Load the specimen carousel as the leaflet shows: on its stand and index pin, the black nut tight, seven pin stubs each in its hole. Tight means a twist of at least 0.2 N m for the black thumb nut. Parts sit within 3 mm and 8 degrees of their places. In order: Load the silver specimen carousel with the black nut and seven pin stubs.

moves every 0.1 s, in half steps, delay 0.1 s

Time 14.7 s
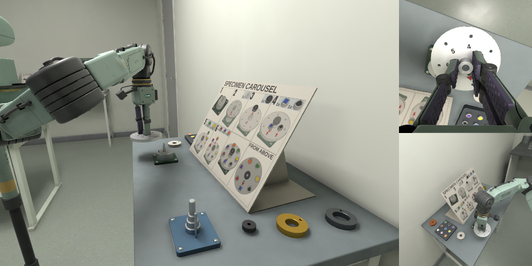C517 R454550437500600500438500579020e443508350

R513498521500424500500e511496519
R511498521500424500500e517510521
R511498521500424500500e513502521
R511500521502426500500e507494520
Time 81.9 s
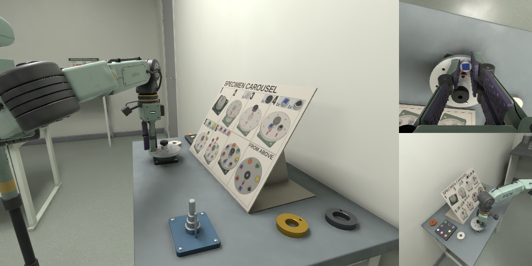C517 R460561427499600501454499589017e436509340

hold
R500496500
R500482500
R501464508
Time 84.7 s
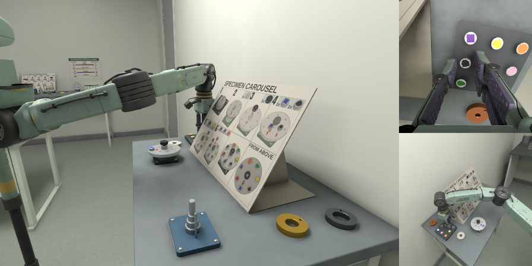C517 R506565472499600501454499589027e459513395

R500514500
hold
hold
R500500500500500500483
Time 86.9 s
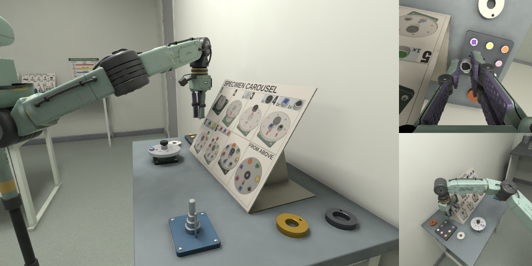C517 R501542465501600500450500587016e455501390

R432500410500486502500e471496392
R430502411500486504500e465496398
R430502411498486504500e459500401
R432502410498486502500e457506405
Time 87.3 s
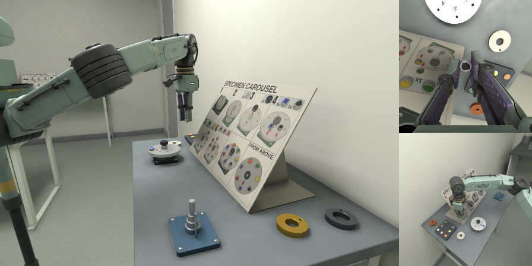C517 R490541450501600501444500583016e449500368

R432500410498486502500e452508407
R434502412500488502500e448512411
R443510424500488502500e453518425
R454522439500490502500
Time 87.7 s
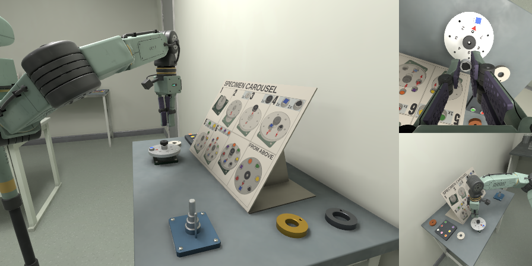C517 R475541432501600500436500577016e439502349

R467548458
R480572475498496502500
R491572491498498502500e497532482
R496554496
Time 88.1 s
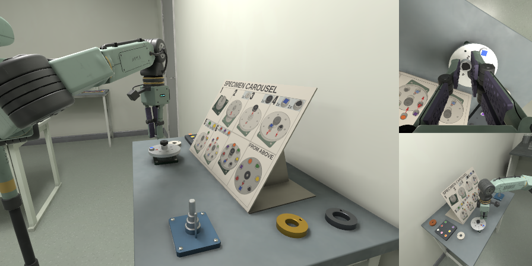C517 R467548421500600501432500573016e434508339

R498526500
R500508500
hold
hold
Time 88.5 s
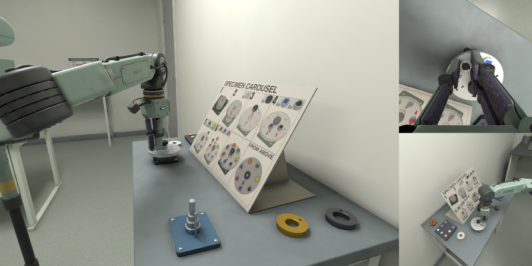C517 R466557420500600500431500573016e434511337

R500502500
R500504500
R502508500
R502508500
R500510500
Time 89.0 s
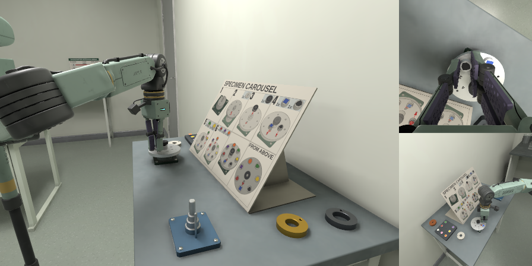C517 R466558420500600500431500573016e434512337

R498510500
R500510500
R500510500
R500508500
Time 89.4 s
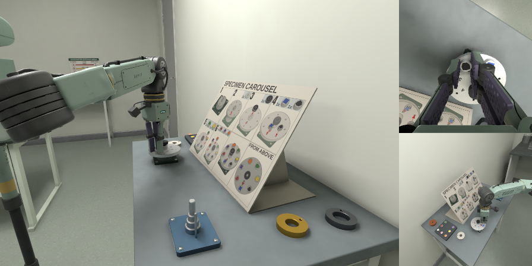C517 R466560420500600500431500573016e434513337

R500506500
R500504500
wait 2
R500502500500500500511
hold
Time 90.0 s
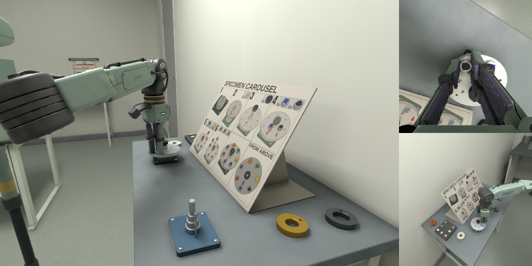C517 R466561420500600500431500573016e434513337

hold
hold
hold
hold
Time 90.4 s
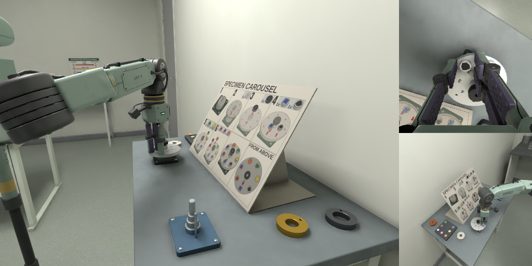C517 R466561420500600500431500573027e434513337

R500492498
R500474498
R502446504
R507420512e503456522
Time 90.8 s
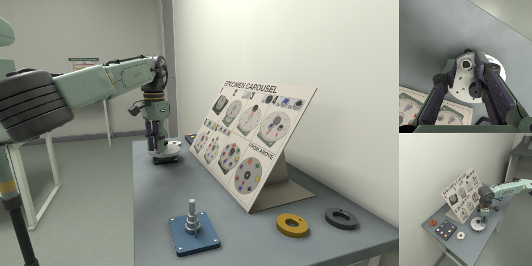C517 R466559420500600500431500573027e434513337

R514420527500504500500e510450533
R521440545500510500500
R531472566500514500500
R540490589500516500500
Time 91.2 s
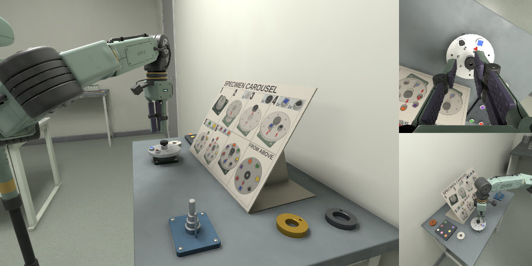C517 R470544427500600500434500575027e436504343

R547498603500518500500e553478595
R549500607500520500500e549482601
R549502605500520498500e543488603
R549502609502520498500e539494608
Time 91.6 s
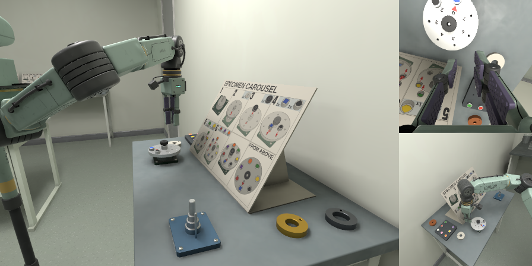C517 R479543447499600500445499583027e446500362

R549502609502518498500e532496610
R549500603502518498500e525500609
R544508593500518498500e519506601
R535522574500516498500e515516577
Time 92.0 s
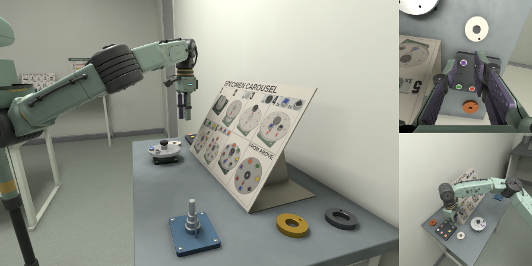C517 R489543469499600500456499590027e453499385

R523550551502510498500e513524545
R516580531502506498500e513536517
R509590515e514540501
R502574506e512534493
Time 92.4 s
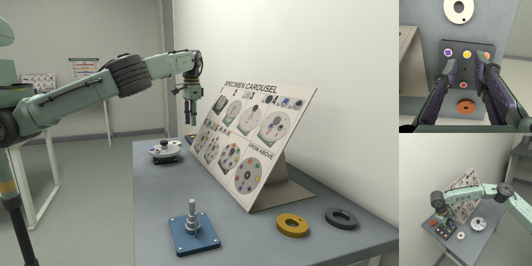C517 R493555478499600500462500593027e456503397

R500542500
R500518500
hold
hold
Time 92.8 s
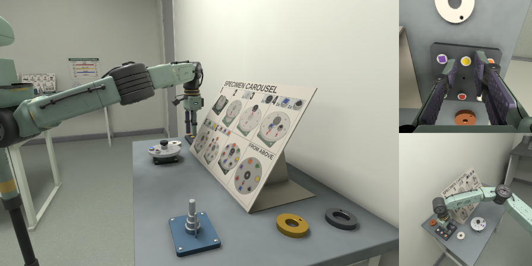C517 R493563479499600500462500593027e458508396

hold
R500510500
R500520500
R500526500
R500522500
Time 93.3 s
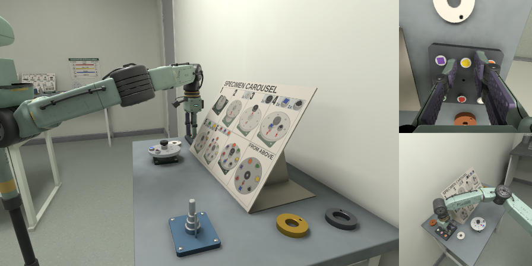C517 R493565479499600500462500593027e458510396

R500514500
hold
hold
R500498500500500500483
hold
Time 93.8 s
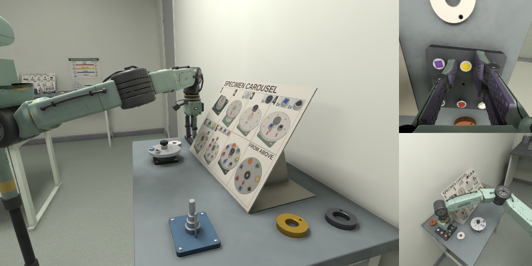C517 R493568479499600500462500593027e459511395

hold
hold
hold
hold
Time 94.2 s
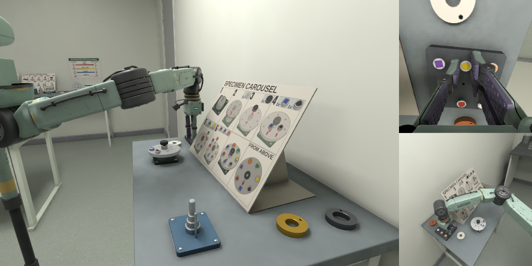C517 R493567479499600500462500593017e459511395

hold
hold
R500498500
R500484500
R500466498
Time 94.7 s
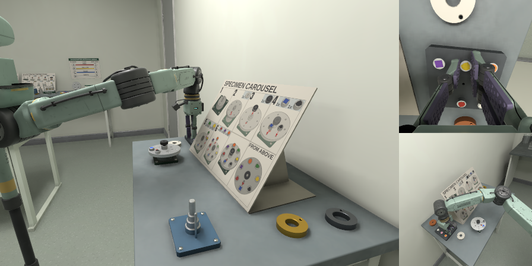C517 R493567479499600500462500593016e459511395

R497440492e490468497
R495420480e485456489
R487416457e482454465
R480430435e480462441
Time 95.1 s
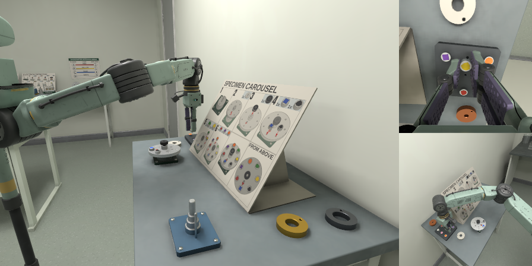C517 R493559478500600500462500593016e457505394

R474452416500498500500e478472417
R471470402e476482405
R469488396e471492400
R469498396498498502500e467500402
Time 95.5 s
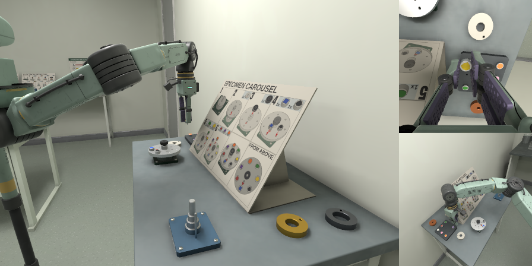C517 R488545461501600501462500592016e452499379

R467502396e461502402
R467504396e457506405
R467510398500498502500e454512407
R469520398e450518409
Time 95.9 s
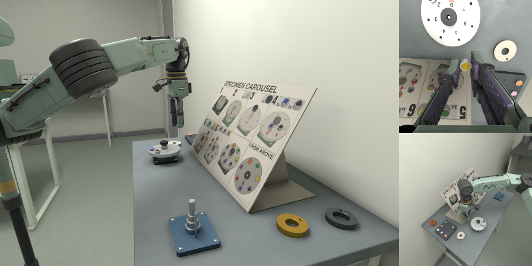C517 R483545443501600500461500592016e445499359

R474536412e457524425
R479550431e466528440
R487552461e484526467
R495544484e495520484
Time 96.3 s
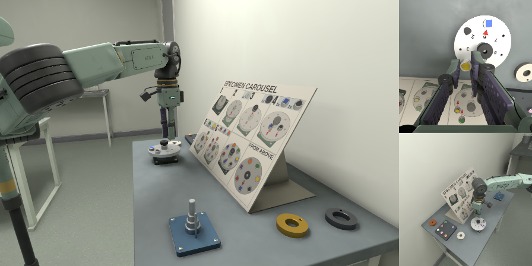C517 R476551423500600501460499592016e436504343

R498526498
hold
R500500500
hold
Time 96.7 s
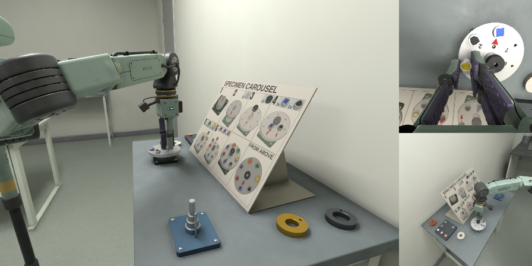C517 R476557421500600500460500592016e435506340

hold
R500504500
R500506500
R500508500
R500508500
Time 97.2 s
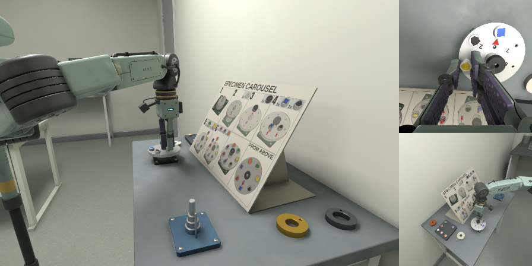C517 R476558421500600500460500592016e435507340

R498510500
R498510500
R500510500
R500510500
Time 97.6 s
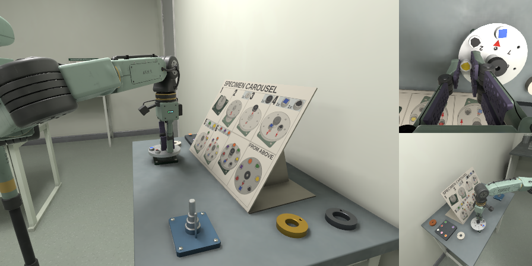C517 R476560421500600500460500592016e435508340

R500508500
R500506500
hold
hold
R500500500
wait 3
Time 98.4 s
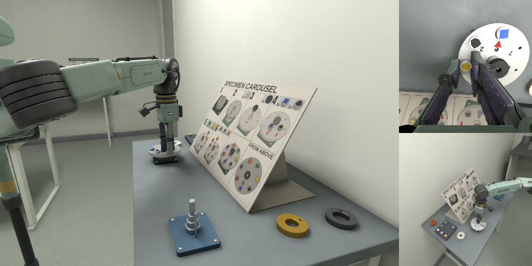C517 R476561421500600500460500592016e435508340

R500500500500500500511
hold
hold
hold
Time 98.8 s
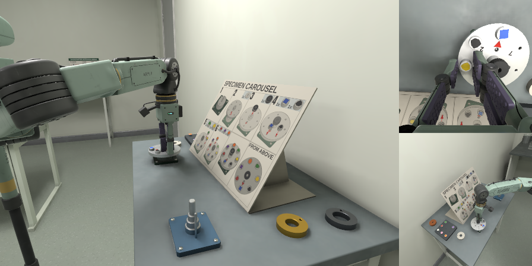C517 R476561421500600500460500592023e435509340

R500494500
R500480500
R500460502
R501432508
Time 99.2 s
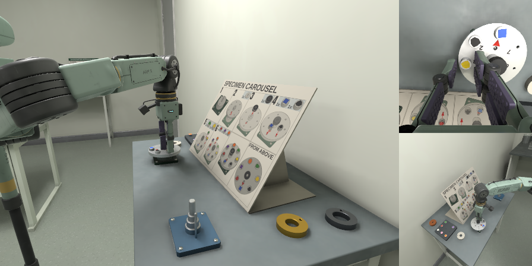C517 R476559421500600500460500592027e435508340

R499414522e504454530
R497412544498500500500e513446547
R497432568e524452563
R498458590498502500500e537464578
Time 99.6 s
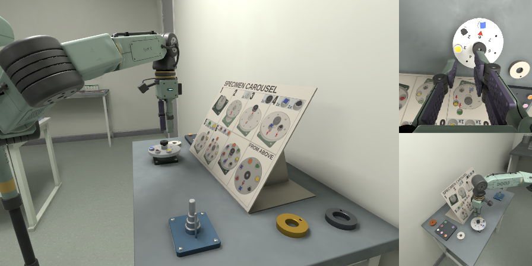C517 R475542427500600500460500592027e436500345

R507484602498504500500e542476587
R525496603e545486595
R547500597498502498500e543494597
R564500588498502498500e541502599
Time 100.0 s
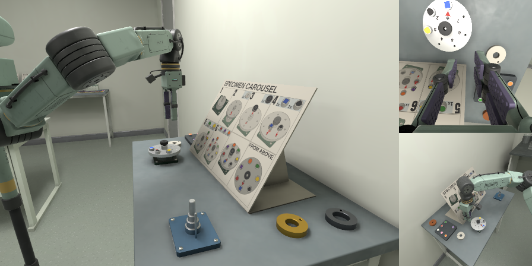C517 R477538444500600498461501592027e444494363

R575502577498504498500e535508598
R587502570e529512598
R593506564500502496500e525516599
R592514558500502496500e521524599
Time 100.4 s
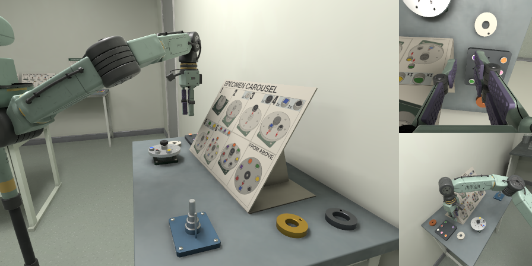C517 R494538463499600497463503593027e452495384

R588530552e517530597
R581554547500502496500e516540587
R565574536500502496500e514546563
R544588521e516546533
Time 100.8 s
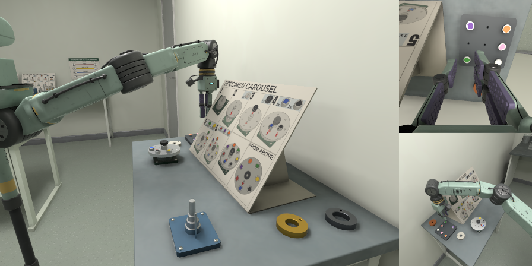C517 R509544472500600496465504593027e455501405

R527588508e514542505
R514572501
R506546498500500498500
R502522498
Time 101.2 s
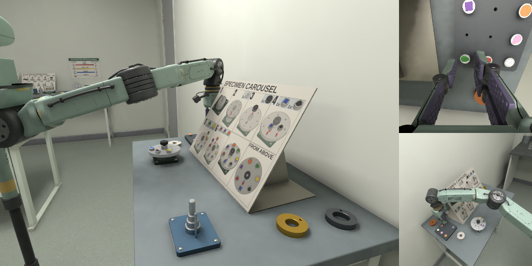C517 R515560476501600496465504594027e458510409

hold
hold
hold
R500510498
R500520498
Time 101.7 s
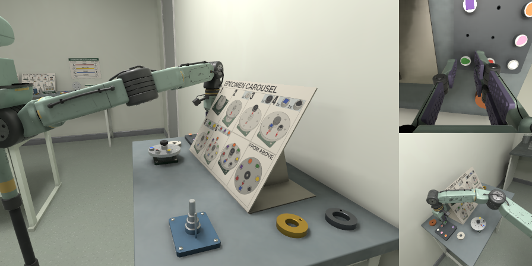C517 R515563475501600495465505594027e458511408

R500524498
R500522498
R500514498
hold
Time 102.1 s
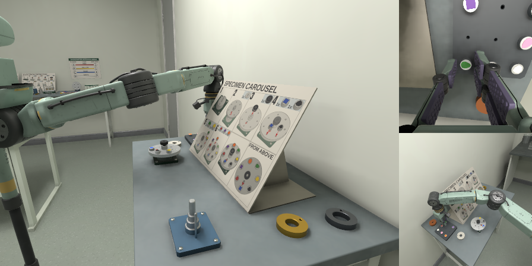C517 R515567475501600495465505594027e459513407

hold
R500500500500500500483
hold
hold
hold
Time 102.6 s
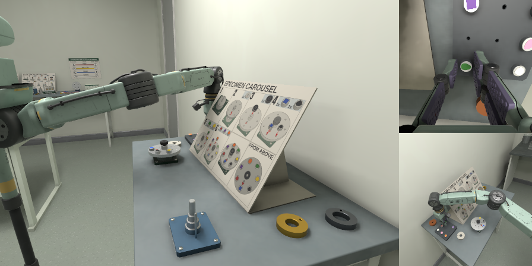C517 R515567475501600496465505594022e459514406

hold
hold
hold
hold
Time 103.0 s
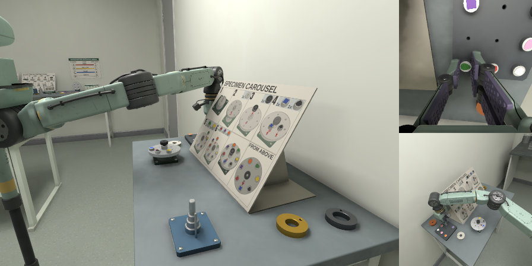C517 R515567475501600496465505594016e459514406

R500498500
R500482502
R498462502
R486436499e490464499
R467422492e489454483
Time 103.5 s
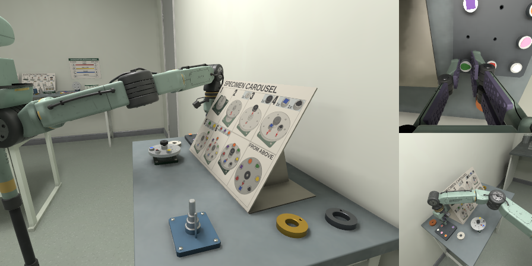C517 R515564475501600496465505594016e459512407

R439426484500504500500e487450453
R414446476502508502500e487456427
R400472467502510502500e486466413
R397488461502510504500e484476413
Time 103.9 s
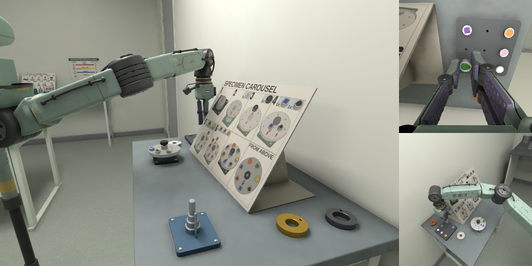C517 R506551473502600496467505594016e456503398

R400498449502510504500e480482407
R411500432502510504500e475486401
R438502412502510504500e477508397
R461502398502510504500e477526395
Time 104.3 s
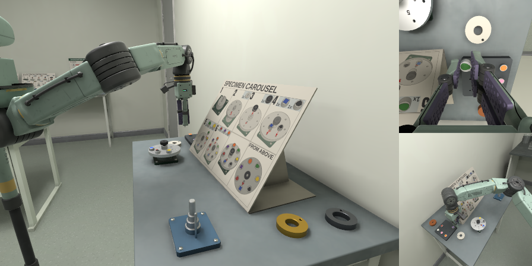C517 R484548462502600498474502597016e452498379

R486504389502510504500
R501506390502510504500
R509518395500508504500
R508530413500506502500
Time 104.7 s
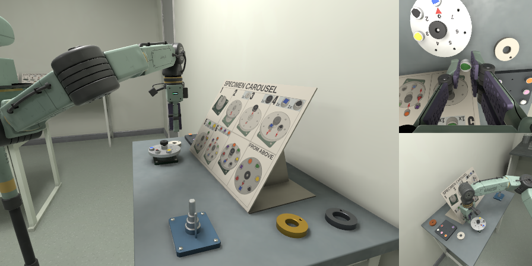C517 R480549443501600500480500598016e446503358

R506538447e479520457
R502538476e491514479
R502526496
hold
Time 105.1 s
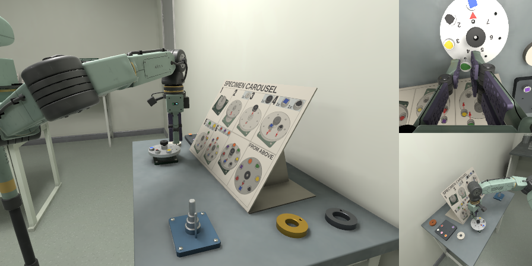C517 R481556428500600500483500599016e441507348

hold
hold
R500502500
R498506500
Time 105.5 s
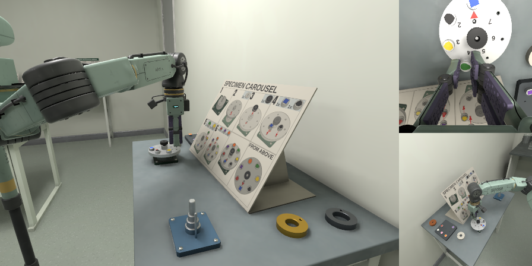C517 R481557428500600500483500599016e441508348

R498508500
R500508500
R500508500
R500510500
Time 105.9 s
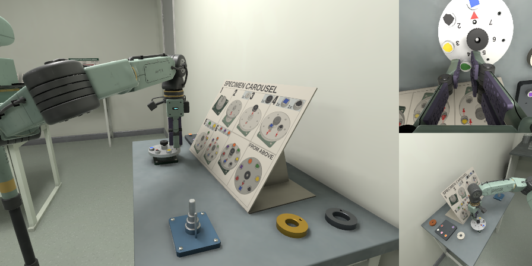C517 R481559428500600500483500599016e441509348

R500510500
R500510500
R500510500
R500508500
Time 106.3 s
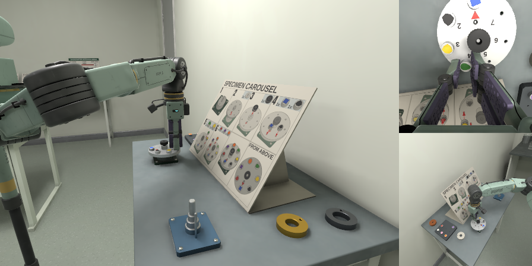C517 R481561428500600500483500599016e442510347

hold
hold
R500500500
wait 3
R500500500500500500510
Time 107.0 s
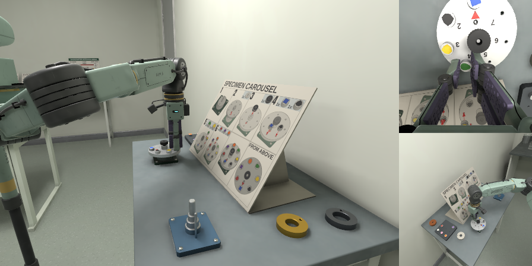C517 R481561428500600500483500599016e442510347

hold
hold
hold
R500494500
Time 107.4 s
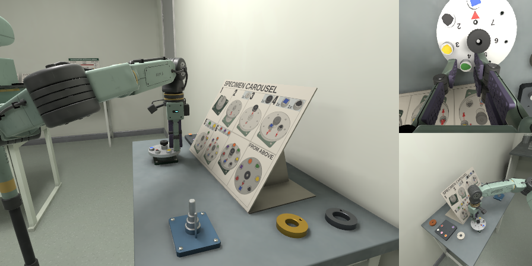C517 R481561428500600500483500599026e442510347

R500482502
R503468512
R507456538500498500500
R510458565500496500500
